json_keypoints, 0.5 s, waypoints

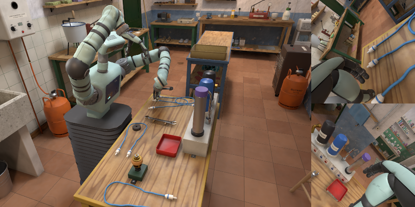R 371 -163 1345, 0 0 -100, 100 0 0, 81, tips 13 -10 103, 18 89 104, 3 90 105. L 361 157 932, -10 -6 -99, 54 -84 0, 23, tips 13 -22 104, 20 -56 105, 5 -57 105. Base. Camera 771 -1090 1662, -27 82 -50, 95 30 -2
{"right": {"points": [371.2, -163.4, 1465.0, 320.5, -163.3, 1345.2, 421.1, -163.2, 1344.9], "thumb": [12.6, -10.3, 103.3], "index": [17.8, 89.0, 104.3], "middle": [3.4, 89.6, 105.3]}, "left": {"points": [373.3, 164.3, 1050.7, 372.7, 138.7, 931.6, 349.9, 174.6, 931.6], "thumb": [12.7, -21.6, 104.2], "index": [19.8, -56.5, 105.1], "middle": [5.3, -57.0, 105.0]}, "base": [0.0, 0.0, 0.000]}

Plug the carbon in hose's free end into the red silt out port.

{"right": {"points": [371.1, -163.4, 1465.1, 320.3, -163.4, 1345.3, 420.9, -163.3, 1344.8]}, "left": {"points": [380.8, 159.4, 991.9, 379.7, 133.8, 872.8, 356.9, 170.1, 872.9], "thumb": [12.7, -21.7, 104.2], "index": [19.9, -56.4, 105.2], "middle": [5.6, -56.9, 105.3]}, "base": [0.2, 0.0, 0.000]}
